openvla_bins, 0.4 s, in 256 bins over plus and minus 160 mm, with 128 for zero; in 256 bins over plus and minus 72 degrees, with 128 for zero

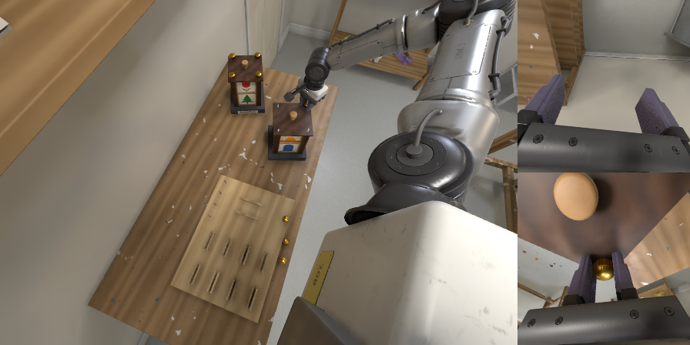R 185 -264 786, 0 37 93, -67 -69 28, 25. L -346 636 357, 0 37 93, -46 82 -33, 94. Base. Head -62 68. Camera 853, 0 -37 -93

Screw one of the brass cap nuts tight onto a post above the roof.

128 127 128 128 152 188 0 128 128 128 128 128 128 255 128 128 128 128 128
